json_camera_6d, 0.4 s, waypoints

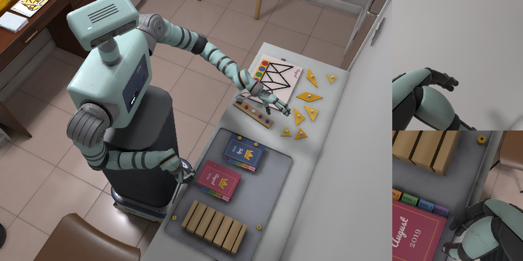R -14 191 1477, 72 -3 69, -39 80 45, 19, tips 12 24 104, 20 55 105, 6 56 105. L 342 -74 1431, 54 71 45, -59 -5 80, 81, tips 13 10 103, 20 -89 104, 6 -90 105. Base. Camera 1438, -2 -50 -87
{"right": {"position": [-0.014, 0.191, 1.477], "rotation": [0.570, 0.594, -0.567, -0.391, 0.804, 0.449], "gripper": 0.019, "thumb": [0.012, 0.024, 0.104], "index": [0.020, 0.055, 0.105], "middle": [0.006, 0.056, 0.105]}, "left": {"position": [0.342, -0.074, 1.431], "rotation": [-0.593, 0.702, -0.395, -0.595, -0.052, 0.802], "gripper": 0.081, "thumb": [0.013, 0.010, 0.103], "index": [0.020, -0.089, 0.104], "middle": [0.006, -0.090, 0.105]}, "base": [0.000, 0.000, 0.000]}

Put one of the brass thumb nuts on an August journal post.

{"right": {"position": [-0.030, 0.210, 1.440], "rotation": [0.819, 0.273, -0.504, -0.231, 0.962, 0.146], "gripper": 0.022, "thumb": [0.012, 0.022, 0.104], "index": [0.020, 0.057, 0.105], "middle": [0.006, 0.057, 0.105]}, "left": {"position": [0.342, -0.074, 1.431], "rotation": [-0.593, 0.702, -0.394, -0.594, -0.052, 0.802], "gripper": 0.081, "thumb": [0.013, 0.010, 0.103], "index": [0.020, -0.089, 0.104], "middle": [0.006, -0.090, 0.105]}, "base": [0.000, 0.000, 0.000]}
